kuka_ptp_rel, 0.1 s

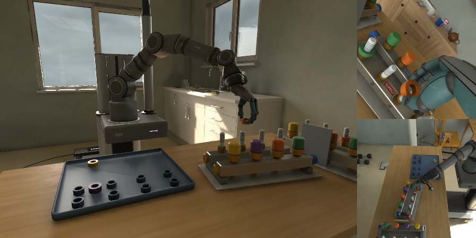R joints -48 40 -16 72 -19 42 50, 553 317 159, 0 -1 -100, 100 0 0, 26, tips 13 20 104, 20 58 105, 6 58 105. Torso joints 573. Base. Camera 1085 -155 307, -90 39 -21, 40 92 0

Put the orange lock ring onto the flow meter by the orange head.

PTP_REL {A1 0.63, A2 2.69, A3 0.79, A4 -3.84, A5 0.42, A6 0.81, A7 -1.17}
GRIP(10.9)
